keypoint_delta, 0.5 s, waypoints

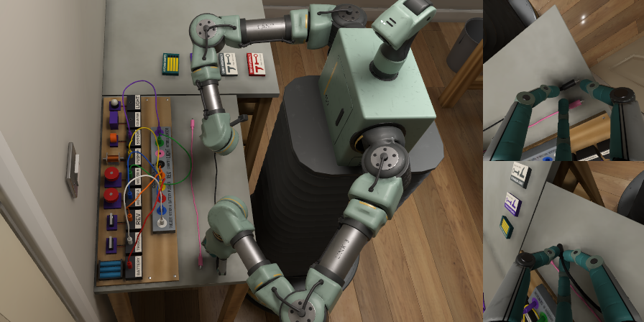R 65 1246 872, -5 76 64, 6 64 -76, 3, tips 0 -15 148, 4 4 146, -5 4 145. L 96 1257 466, 0 100 -4, 6 -4 -100, 30, tips 0 38 146, 13 -8 147, -13 -8 147. Base. Camera 1297, 10 85 52, 99 -12 0

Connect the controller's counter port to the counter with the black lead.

R497460526508558411508539411t500514493i490492494m510492494 L500500509500500505499499496t500499500i500500500m500500500 B500500500
